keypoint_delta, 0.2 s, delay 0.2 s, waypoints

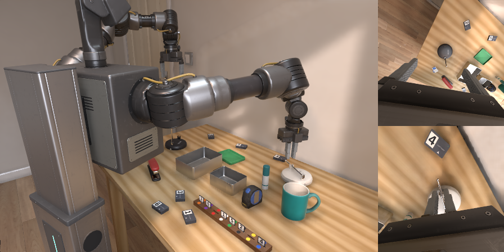R 416 492 975, 0 100 0, 99 0 16, 15. L -93 198 1330, 0 100 0, 81 0 -58, 110. Base. Camera 566, -1 34 94, 100 3 0

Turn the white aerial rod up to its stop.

R498536500499500501499500500 L500500500 B500500500
